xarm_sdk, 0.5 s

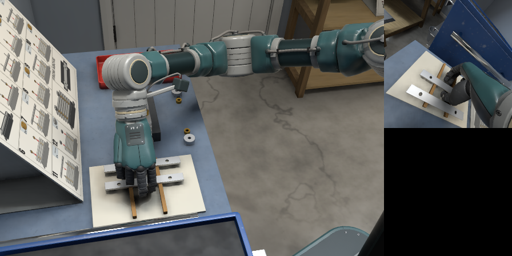R 542 -309 25, 0 0 -100, 39 92 1, 27, tips 15 26 124, 24 68 125, 6 68 125, -10 40 66, -21 39 60. Camera 825 211 782, -42 -56 -72, -82 57 5
arm.set_servo_cartesian([541.5, -309.3, 25.4, 179.7, 0.1, 156.7])
arm.set_gripper_position(242)
arm.move_thumb(15.1, 25.6, 124.3)
arm.move_index(23.7, 68.1, 125.2)
arm.move_middle(6.2, 67.9, 125.1)
arm.move_ring(-9.9, 40.2, 66.3)
arm.move_little(-21.4, 39.4, 59.7)

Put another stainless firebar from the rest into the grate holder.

arm.set_servo_cartesian([541.5, -309.2, 25.6, 179.7, 0.1, 156.8])
arm.set_gripper_position(142)
arm.move_thumb(15.1, 32.4, 124.4)
arm.move_index(23.7, 62.5, 125.2)
arm.move_middle(6.2, 61.2, 125.1)
arm.move_ring(-10.0, 40.2, 66.3)
arm.move_little(-21.5, 39.3, 60.0)
